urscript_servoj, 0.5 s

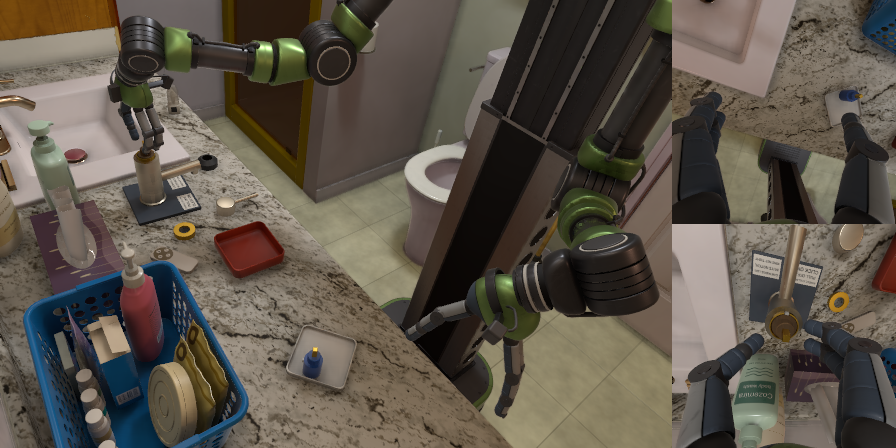R joints 20 29 70 -32 -80 -120, 619 -469 172, -1 5 -100, -18 98 5, 44, tips 0 -31 145, 12 30 147, -12 30 147. L joints 26 -5 118 49 -100 87, 479 299 215, 34 0 -94, 24 -97 9, 126, tips 0 75 145, 12 -74 147, -12 -74 147. Torso joints 831. Base. Camera 885 431 776, -52 -53 -67, -78 61 13
servoj([0.3478, 0.5040, 1.2277, -0.5545, -1.3930, -2.0947]) # right
rq_move(166) # right
set_thumb([0.000, -0.031, 0.145]) # right
set_index([0.012, 0.030, 0.147]) # right
set_middle([-0.012, 0.030, 0.147]) # right
servoj([0.4553, -0.0814, 2.0663, 0.8558, -1.7416, 1.5133]) # left
rq_move(0) # left
set_thumb([0.000, 0.075, 0.145]) # left
set_index([0.012, -0.074, 0.147]) # left
set_middle([-0.012, -0.074, 0.147]) # left
set_torso([0.831])
set_base([0.000, 0.000, 0.0000])

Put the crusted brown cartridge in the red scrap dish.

servoj([0.3478, 0.5051, 1.1653, -0.5612, -1.3419, -2.0626]) # right
rq_move(203) # right
set_thumb([0.000, -0.022, 0.145]) # right
set_index([0.012, 0.019, 0.147]) # right
set_middle([-0.012, 0.020, 0.147]) # right
set_base([0.000, 0.000, -0.0002])
